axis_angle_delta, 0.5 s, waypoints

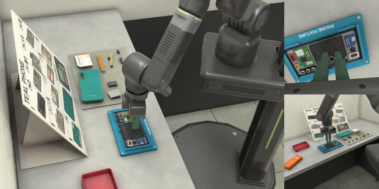R 369 351 52, -1 4 -100, -20 98 4, 11. Camera 285 1229 1060, 6 -71 -71, -99 -14 6

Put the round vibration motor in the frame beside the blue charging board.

position: -0.9 4.5 -1.7; rotation: 0.07 0.00 1.00 12.5; gripper: 0.8
